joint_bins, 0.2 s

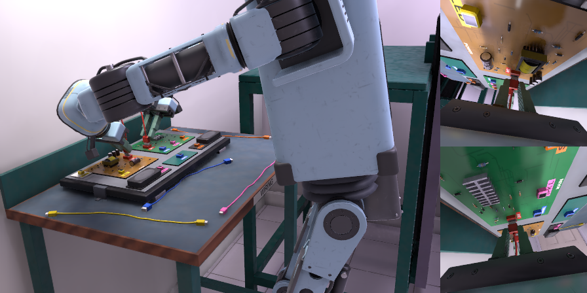R joints 78 47 -91 87 112 -43 -59, 505 -167 900, 12 66 -74, -98 18 0, 18. L joints 80 11 -92 55 123 -53 -76, 526 -52 894, -12 -70 -70, 98 -18 1, 18. Torso joints 506. Base. Camera -98 1046 1307, 28 -90 -32, -96 -28 -4

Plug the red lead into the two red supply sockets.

126 127 129 125 128 129 125 0 126 126 128 124 127 128 126 1 128 128 128 128
